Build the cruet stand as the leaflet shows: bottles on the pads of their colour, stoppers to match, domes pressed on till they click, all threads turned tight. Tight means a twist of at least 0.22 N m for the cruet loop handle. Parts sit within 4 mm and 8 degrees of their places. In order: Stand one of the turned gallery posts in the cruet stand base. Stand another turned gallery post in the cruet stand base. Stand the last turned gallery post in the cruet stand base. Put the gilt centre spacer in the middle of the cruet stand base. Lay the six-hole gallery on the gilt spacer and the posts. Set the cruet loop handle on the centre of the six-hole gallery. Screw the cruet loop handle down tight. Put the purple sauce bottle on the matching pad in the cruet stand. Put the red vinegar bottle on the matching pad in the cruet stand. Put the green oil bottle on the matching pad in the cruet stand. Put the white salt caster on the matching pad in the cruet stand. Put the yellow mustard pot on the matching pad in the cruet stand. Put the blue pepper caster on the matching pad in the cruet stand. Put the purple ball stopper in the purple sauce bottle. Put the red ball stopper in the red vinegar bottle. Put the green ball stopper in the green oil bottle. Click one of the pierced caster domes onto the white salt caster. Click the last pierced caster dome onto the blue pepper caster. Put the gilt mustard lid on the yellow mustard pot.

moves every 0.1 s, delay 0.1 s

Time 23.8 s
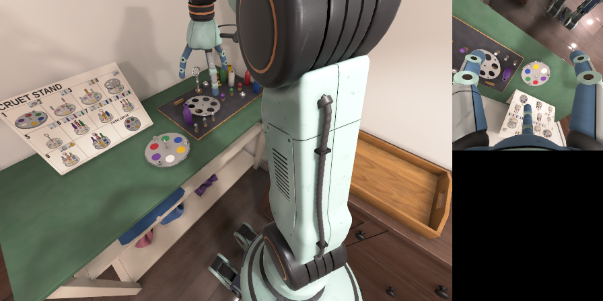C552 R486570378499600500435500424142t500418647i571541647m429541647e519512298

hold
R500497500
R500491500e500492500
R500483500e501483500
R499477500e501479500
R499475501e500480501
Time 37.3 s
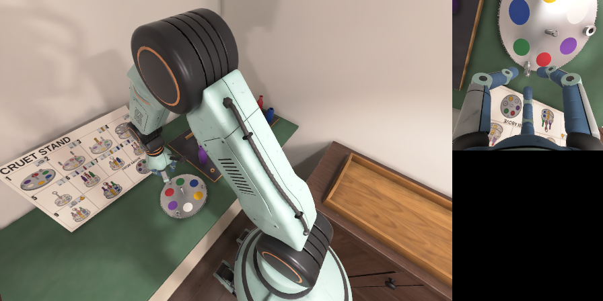C552 R442652341499600498439497420037t500473647i523513647m477513646e490526307

R554494505500494500500
R557499509500493499500
R555501517501493499500
R552501526501494499500
R547501533500494499500
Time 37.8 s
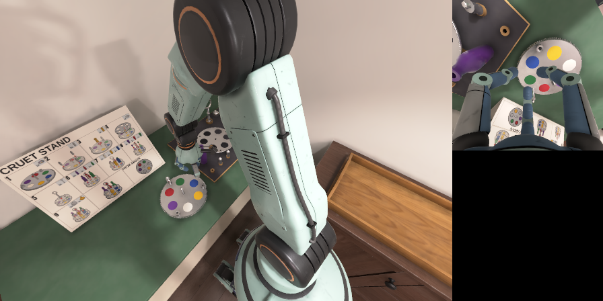C552 R471648347498600499449498414037t500473647i523513647m477513646e505518305

R543503538500494499500
R537507538501494499500
R528511531501495499500
R517515519501497498500
R507514509501498499500
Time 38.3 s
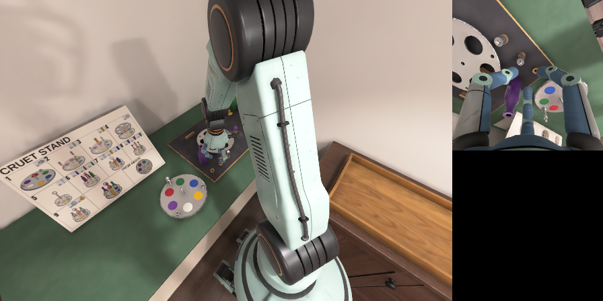C552 R492651365499600499459499409037t500473647i523513647m477513646e511520315

R503508504
R501503502
hold
hold
hold
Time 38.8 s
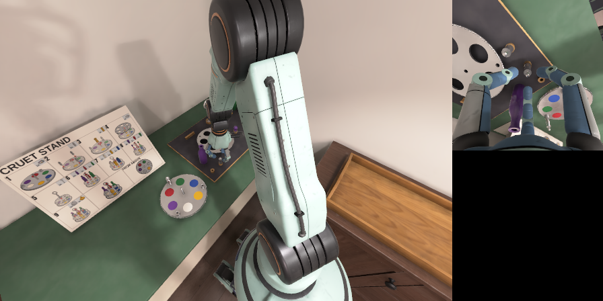C552 R494655368499600500460500408037t500473647i523513647m477513646e510523319

R501508501t500506500i495498500m504498500
R501516501500500499500
R500518502t500506500i495498500m504497500
R500515501t500506500i495497500m504497500
R500509500t500506500i496497500m504497500
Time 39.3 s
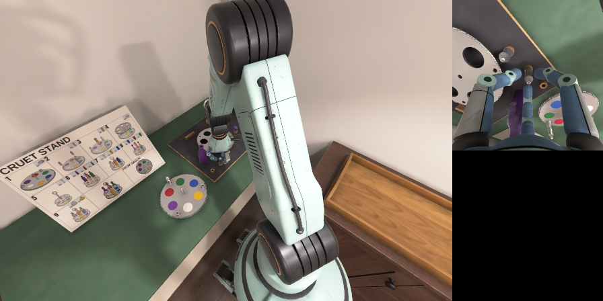C552 R494661368501600500460500408026t500480647i518511647m481511646e509526323

R500503500t500506500i495497500m504498500
Rt500506500i495497500m504498500
Rt500506500i495497500m504498500
Rt500506500i495497500m504497500
Rt500506500i499499500m504497500
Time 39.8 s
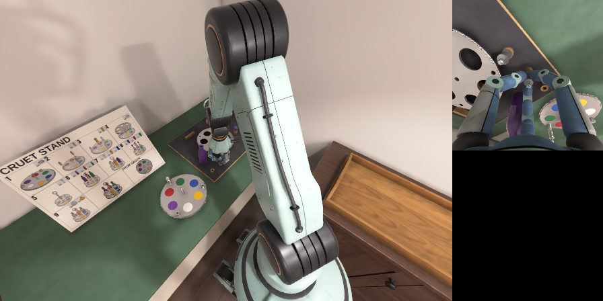C552 R494663368500600500460500408011t500489647i512507647m487508647e508527324

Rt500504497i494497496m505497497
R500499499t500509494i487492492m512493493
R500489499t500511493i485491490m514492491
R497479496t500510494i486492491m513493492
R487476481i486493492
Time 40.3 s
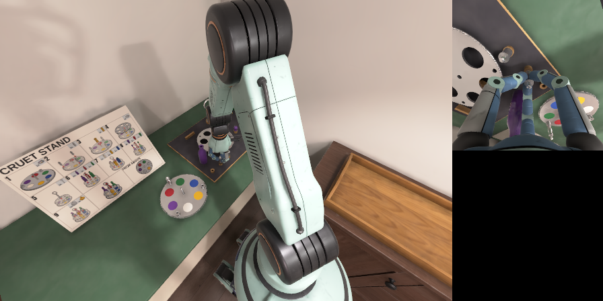C552 R494660368500600500460500408007t500491646i511506646m488507646e509526323

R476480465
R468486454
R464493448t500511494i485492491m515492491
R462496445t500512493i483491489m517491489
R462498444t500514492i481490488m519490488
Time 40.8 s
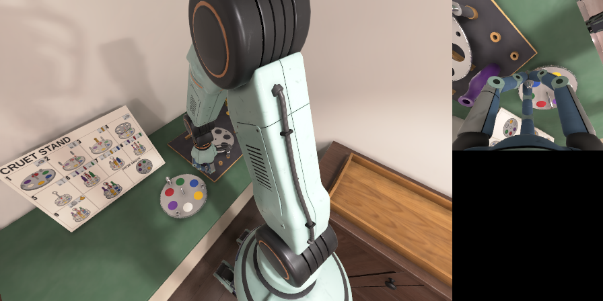C552 R479652345501600501460501408007t500491646i510506646m488507646e507517307

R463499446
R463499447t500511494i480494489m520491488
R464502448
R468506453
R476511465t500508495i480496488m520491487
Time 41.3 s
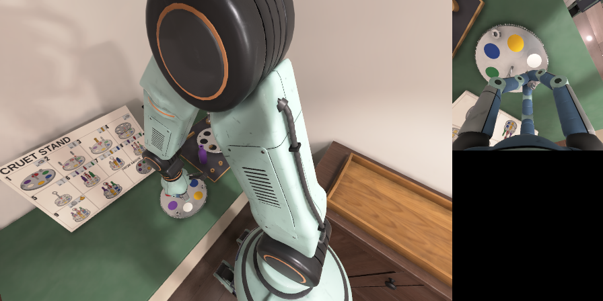C552 R460652316501600501460501408003t500495644i510502646m488506646e501515295

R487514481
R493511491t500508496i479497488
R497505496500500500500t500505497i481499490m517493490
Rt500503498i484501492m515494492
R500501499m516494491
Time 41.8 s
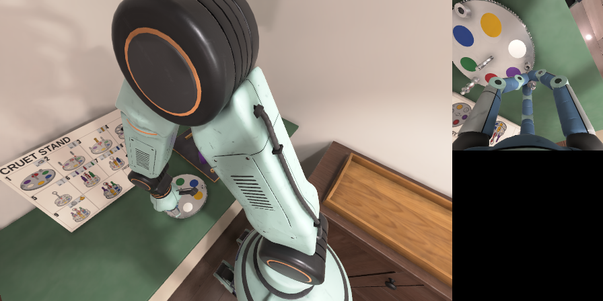C552 R454656308501600501460501408003t500495644i510503646m488506646e494518293

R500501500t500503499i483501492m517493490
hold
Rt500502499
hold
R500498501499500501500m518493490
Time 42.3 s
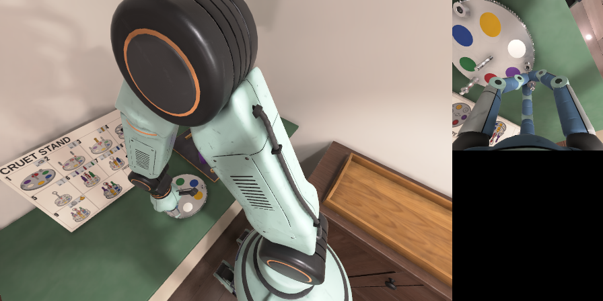C552 R454657308501600501460501408004t500495645i510504646m487506646e494518294

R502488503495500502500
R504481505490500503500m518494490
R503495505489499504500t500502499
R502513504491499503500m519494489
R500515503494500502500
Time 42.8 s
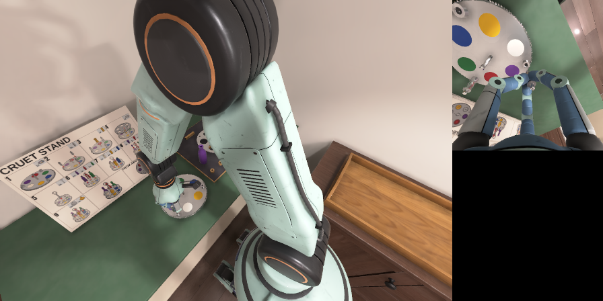C552 R455654309496599487461487409004t500495645i510504646m487506646e498517296

R500507502
hold
Rt500501499
R500500500t500501500
hold
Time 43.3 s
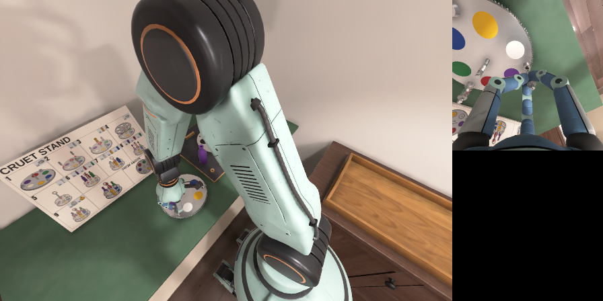C552 R455657310495599484461483409004t500494645i510504646m488506646e495519299

Ri482500492m520495489
R500500500
R500501500i482499491
R500507500501500500500
R499513500502500499500
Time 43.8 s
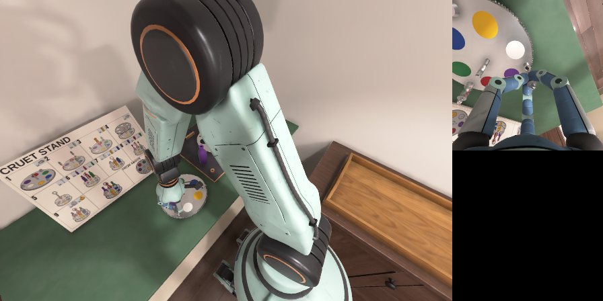C552 R455657310495599484461483409004t500494645i510504646m488506646e495519299

R499515500
R500512500
R500507500
hold
Rt500502499
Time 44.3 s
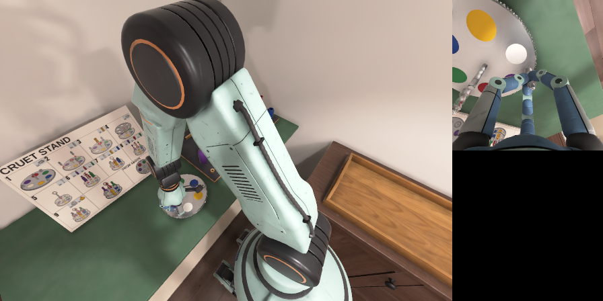C552 R455663310496599485461485409004t500494645i510504646m488506646e491523301

Rt500504498i479499489m521494487
Rt500503498i485495492m517494491
Rt500501500i494500498m506498498
Rt500498500i501501500m499501500
Rt500496500i503502500m497502500
Rt500494500i504503500m496503500
Rt500482501i513510500m487509500
Ri513510500m487508500
Rt500488501i507506501m494504501
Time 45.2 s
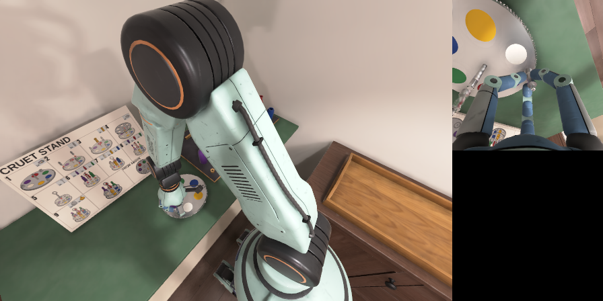C552 R455663310496599485461485409019t500486645i516507646m482510646e491523301

Rm500500501
hold
Ri499500500m502499500
hold
R500498500
R501490501
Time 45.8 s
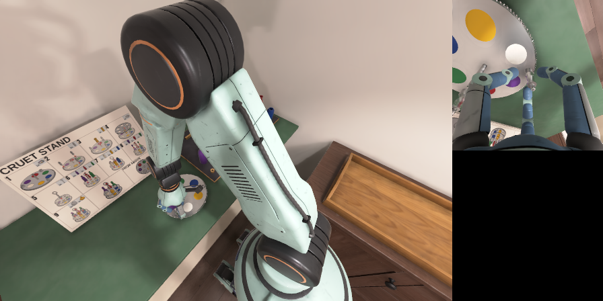C552 R455663310496599485461485409037t500474646i523513647m477513647e491523301

R501481503
R502476504
R505474508
R514477521501500499500
R524483534502500499500
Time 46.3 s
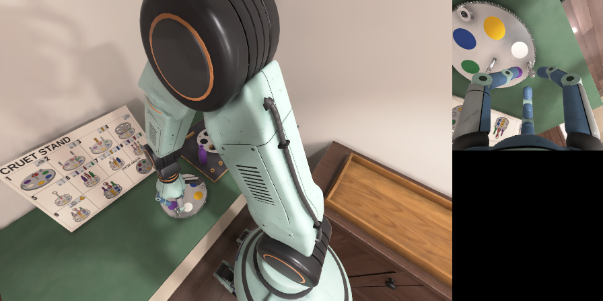C552 R457652313495599486461485409037t500474646i523513647m477513647e498517298

R532490544503500499500
R536497549503500498500
R537500551503500498500
R538502552504500498500
R538502552504500498500
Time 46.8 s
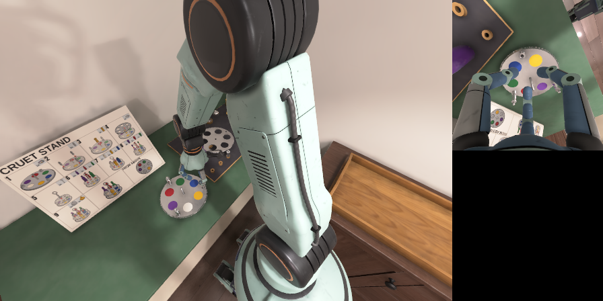C552 R475648339497599491461490409037t500474646i523513647m477513647e507516302

R538502551504500498500
R537502551504500498500
R536503549504500499500
R534506546504500499500
R530509541503500498500
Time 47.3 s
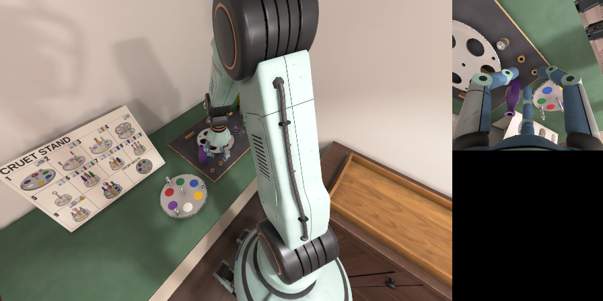C552 R495649367498600497460496408037t500474646i523513647m477513647e512519314

R521514529502500498500
R512516516502500499500
R506512507
R502505503
hold
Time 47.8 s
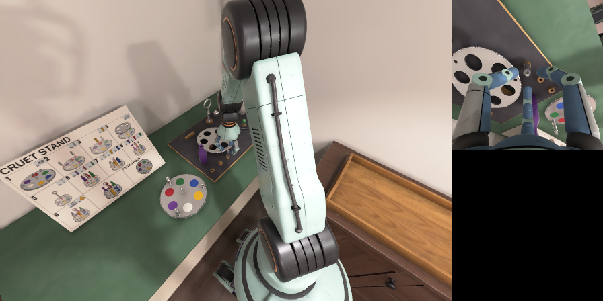C552 R503655378500600499460499408037t500474646i523513647m477513647e514525325

R500501501
hold
R500500500
R500501500t500505500i495497500m505497500
R500508500501500500500
R500515500t500505500i495497500m505497500
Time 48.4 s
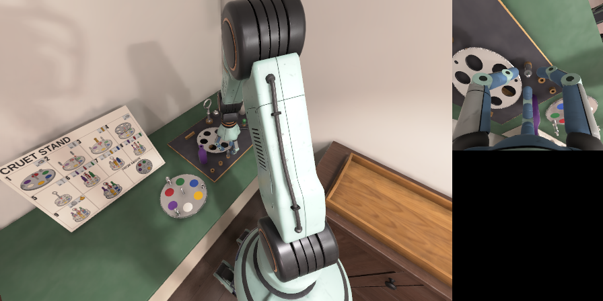C552 R503656379500600499460500408035t500475646i522513647m478513647e514526325

R500517500t500505500i495497500m505497500
R499515500t500504500i495497500m505497500
R499509500t500505500i495497500m505497500
R500503500t500505500i495497500m505497500
Rt500505500i495497500m505497500
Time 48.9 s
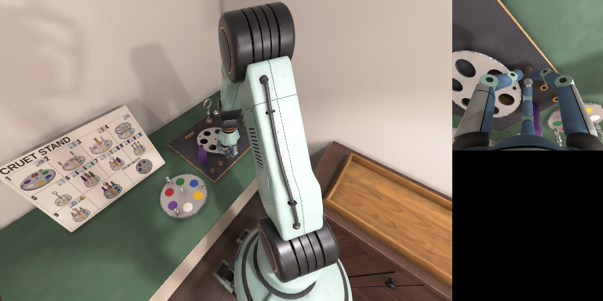C552 R503663379500600500460500408017t500483646i514508647m486508647e512529329

Rt500505500i495497499m505497499
Rt500505500i499500499m501500499
Rt500502499i495497498m505497498
Rt500507496i487493493m513493493
R500499500t500512493i481489488m519489488
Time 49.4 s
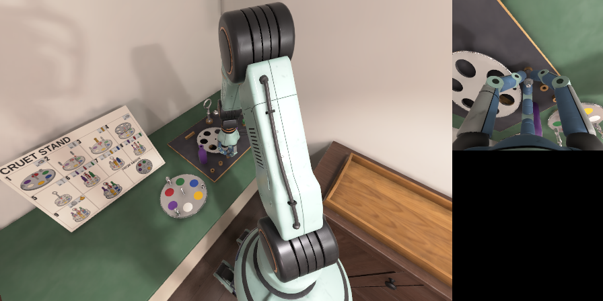C552 R503663379500600500460500408010t500489647i512507647m488507647e513529329

R500490500t500514492i479489487m521489487
R498481498m520489487
R491477486
R482478472
R474485461
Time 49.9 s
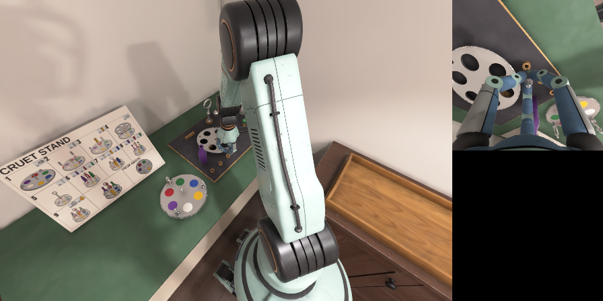C552 R501656376500600500460500408007t500489646i511505647m490505647e513525323

R469491454
R467495451
R467498452
R468502454
R473506459
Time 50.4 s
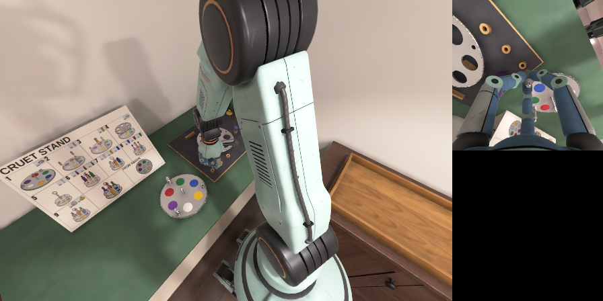C552 R485651351500600501460501408007t500489646i511505647m490505647e509517308

R481510471
R489513484
R495510493
R498505498500500500500
Ri479491487m520490487
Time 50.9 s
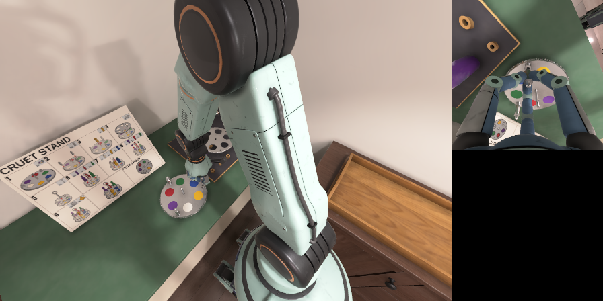C552 R476656338500600500460500408007t500489646i511505647m490505647e504518305

hold
hold
R498506500497500501500
R497511501495500502500
R499511501
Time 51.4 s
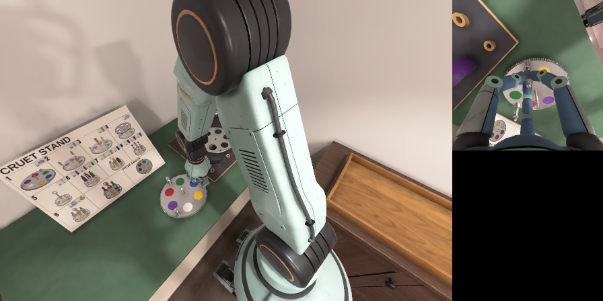C552 R476658338499600498460498408007t500490646i511505647m490506647e503519306

R500509500
R500508499
R500508500
R500505500
hold
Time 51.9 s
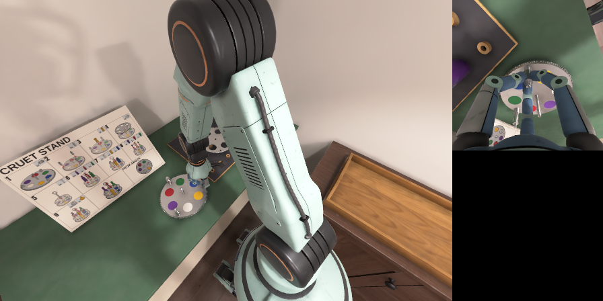C552 R476663338499600496460496408007t500490646i511505647m490506647e500522310

R499503499
hold
Rt500510495i484493491m515492491
Rt500503498i494498497m505497497
Rt500499500i501501500m499501500
Rt500497500i502502500m497502500
Rt500495500i504503500m496503500
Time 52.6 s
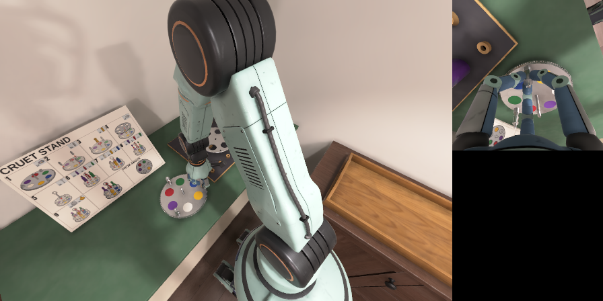C552 R476663338499600496460496408010t500488646i512506647m488506647e500522310

Rt500484500i513508499m487508500
R500500500t500483500m489507500
Rt500491500i508505500
Ri502502500m497502500
hold
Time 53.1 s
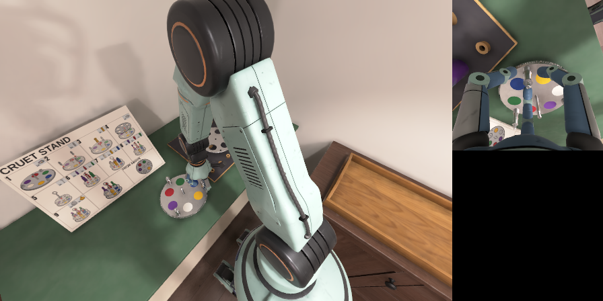C552 R476663338499600496460496408040t500472646i524514646m476514647e500522311

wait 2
R500498500
R500490500
R500481501
R501474501
R501470503501500499500
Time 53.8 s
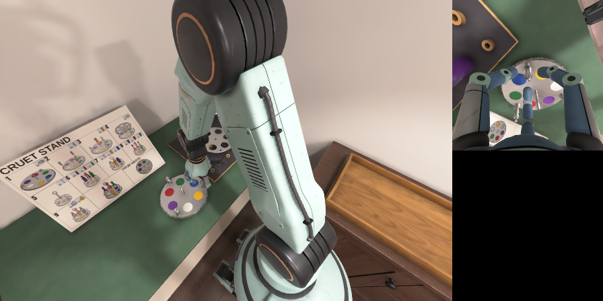C552 R476657338499600496460496408039t500472646i524514646m476514647e502520308

R502463513503502499500
R504459525505503498500
R507465539506504498500
R509477551507504498500
R511488558508505498500
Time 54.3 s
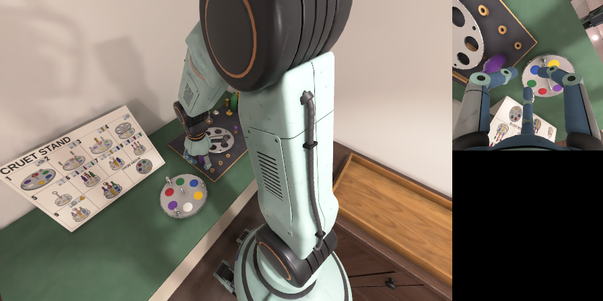C552 R478638352500600505456504410039t500472646i524514646m476514647e511513299

R511495561509505498500
R511498562509504498500
R511498561509504498500
R511498561509505498500
R511498562510505498500
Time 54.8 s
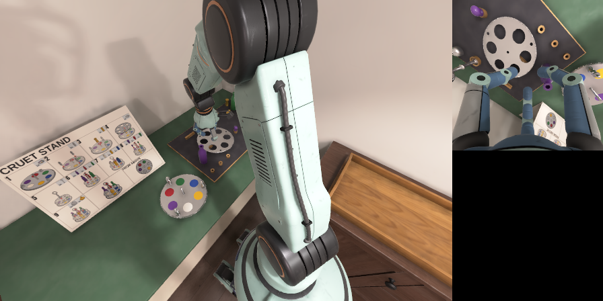C552 R484635385505598519449519416039t500472646i524514646m476514647e510518311

R511498562510504499500
R511499560509504499500
R511499561509504499500
R511499562510504499500
R511499561510504500500
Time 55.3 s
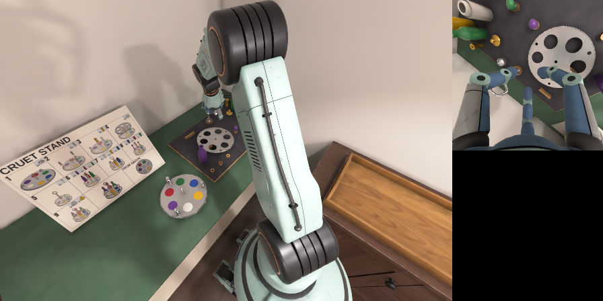C552 R490633419509594533443532425039t500472646i524514646m476514647e509528326

R511499561510504500500
R511500560510504500500
R510504560510504500500
R510515559510504500500
R510526554509503500500
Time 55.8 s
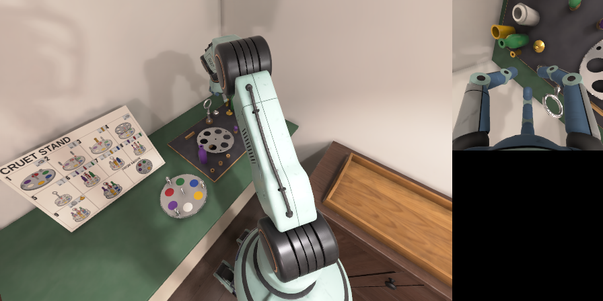C552 R495633453512587548437544436039t500472646i524514646m476514647e509545343

R508538544508502500500
R507545534507502500500
R504539521505502500500
R502528511504501500500
R500516505
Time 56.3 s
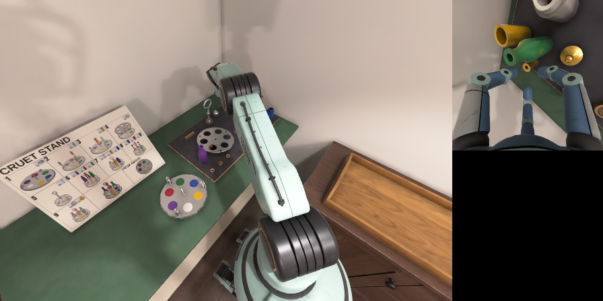C552 R499652471515582555434550444039t500472646i524514646m476514647e510571356

R499508502
R499503501
hold
hold
hold
R502510507
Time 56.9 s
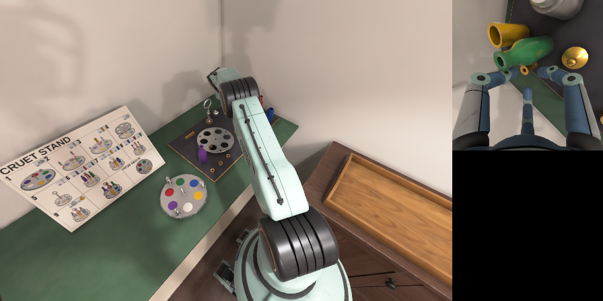C552 R499655472515581557434551444039t500472646i524514646m476514647e510574358

R503519514
R504523516
R503519514
R502512508
R501504503
